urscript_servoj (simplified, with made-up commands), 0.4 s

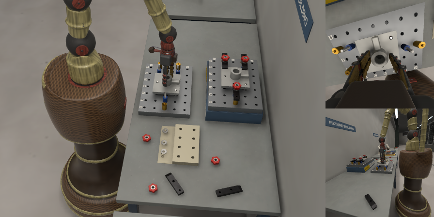R joints -18 6 40 115 0 20 29, 404 121 96, -1 0 -100, -20 -98 0, 62. Torso joints 269. Base. Camera 494 -1280 1427, -5 67 -74, 100 8 0
servoj([-0.3091, 0.0990, 0.6937, 2.0028, 0.0057, 0.3498, 0.5098])
rq_move(135)
set_torso([0.269])
set_base([0.000, 0.000, 0.0000])

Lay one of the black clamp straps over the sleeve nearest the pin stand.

servoj([-0.2782, 0.0262, 0.6476, 2.0386, 0.0027, 0.4320, 0.4991])
rq_move(173)
set_base([0.000, 0.000, 0.0003])
